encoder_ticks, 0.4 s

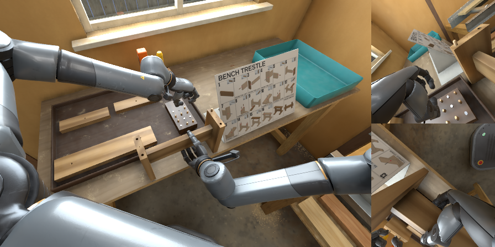R joints 65 36 -114 115 -16 -54 -75, 442 100 945, 74 67 -1, 0 -1 -100, 63, tips 17 5 124, 27 85 125, 6 85 124, -16 85 121. L joints 79 72 -102 111 66 -22 28, 590 162 980, 2 -1 -100, -73 68 -2, 9, tips 17 -29 108, 26 -65 109, 6 -44 75, -13 -40 66. Torso joints 752. Base. Camera 120 21 1498, 57 17 -80, 29 -96 0
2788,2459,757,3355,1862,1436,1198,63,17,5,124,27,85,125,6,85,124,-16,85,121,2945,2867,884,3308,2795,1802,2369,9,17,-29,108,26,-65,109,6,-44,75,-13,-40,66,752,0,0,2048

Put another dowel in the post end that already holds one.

2783,2457,754,3350,1859,1438,1201,48,21,56,111,28,61,122,4,71,122,-20,79,121,2917,2721,888,3061,3167,1833,1952,0,18,-33,106,26,-60,107,6,-44,74,-13,-41,66,752,0,0,2048
